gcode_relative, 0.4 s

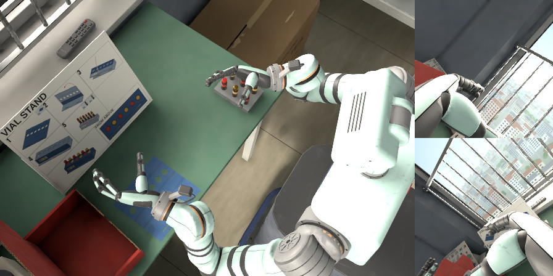R 413 22 438, 20 98 6, 97 -19 -15, 81, tips 13 -10 103, 18 89 104, 3 90 105. L 508 300 445, 85 -52 5, -51 -85 -10, 81, tips 13 10 103, 18 -89 104, 3 -89 105. Base. Camera 186 460 1367, 20 -32 -93, -84 -55 1

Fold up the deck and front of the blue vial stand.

T1 G91 G1 X0.5 Y0.2 Z-0.2
T2 G91 G1 X0.5 Y0.2 Z-0.3
M100 (base) 19.4 96.4 -4.2
